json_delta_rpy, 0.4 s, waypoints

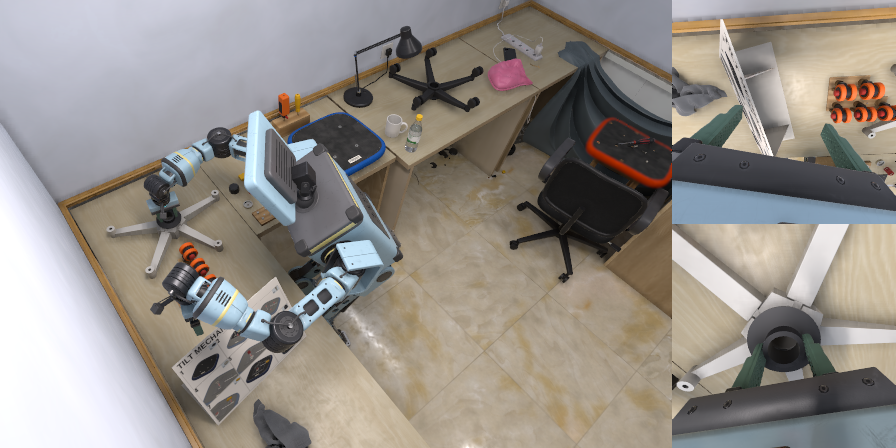R 601 -363 834, 1 -9 -100, 99 13 0, 51. L 571 239 1081, 0 0 -100, 0 -100 0, 110. Base. Camera 483 898 2333, -28 -53 -80, -92 38 7

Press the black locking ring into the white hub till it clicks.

{"right": {"position": {"x": 0.1, "y": 2.5, "z": -6.7}, "rotation": {"roll": 0.5, "pitch": 0.5, "yaw": -0.4}, "grip": 0.37}, "left": {"position": {"x": -0.1, "y": 0.0, "z": -0.3}, "rotation": {"roll": 0.1, "pitch": 0.1, "yaw": 0.0}}}
